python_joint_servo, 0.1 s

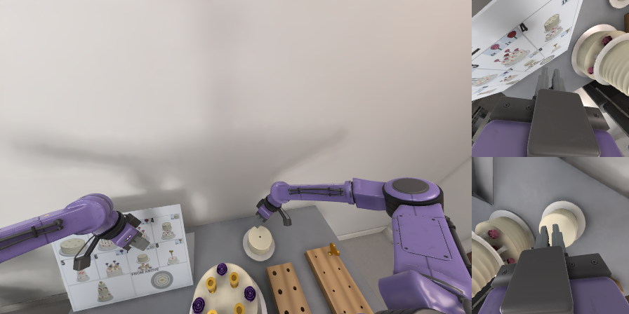R joints 95 54 55 103 -59 -53 15, 464 -192 150, -3 37 -93, 56 -76 -32, 11. L joints 138 64 33 126 -54 -71 24, 409 232 291, 2 -21 -98, -68 -72 14, 11. Torso joints 822. Base. Camera 133 -18 829, 76 -16 -63, -21 -98 0
right.servo_j([1.652, 0.941, 0.965, 1.791, -1.022, -0.933, 0.268])
right.gripper.move(0.011)
left.servo_j([2.411, 1.119, 0.580, 2.205, -0.940, -1.231, 0.423])
left.gripper.move(0.011)
torso.move(0.822)
base.move(0.000, 0.000, 0.000)

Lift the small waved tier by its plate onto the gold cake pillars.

right.servo_j([1.609, 1.065, 0.997, 1.772, -0.852, -0.934, 0.165])
left.servo_j([2.337, 1.095, 0.651, 2.215, -0.959, -1.147, 0.244])
